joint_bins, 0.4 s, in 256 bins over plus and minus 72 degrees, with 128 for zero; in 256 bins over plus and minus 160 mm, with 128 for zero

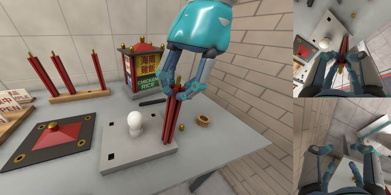R joints 81 88 -101 114 -89 60 120, 388 -418 130, 1 0 -100, -19 98 0, 55, tips 0 -34 123, 34 0 123, 0 34 123, -34 0 123. L joints 102 23 -88 101 -75 82 36, 336 9 205, -9 14 -99, 50 -85 -17, 13, tips 0 14 120, 13 0 120, 0 -13 120, -13 0 120. Torso joints 417. Base. Head 15 35. Camera 162 23 306, 79 21 -57, 26 -97 0

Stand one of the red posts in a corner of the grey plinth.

128 128 128 128 128 128 128 111 128 128 128 128 128 128 128 128 128 128 128 128 129 128 129 128 129 128 128 33 128 145 138 153 130 146 128 103 146 103 130 146 128 128 128 128 128 128
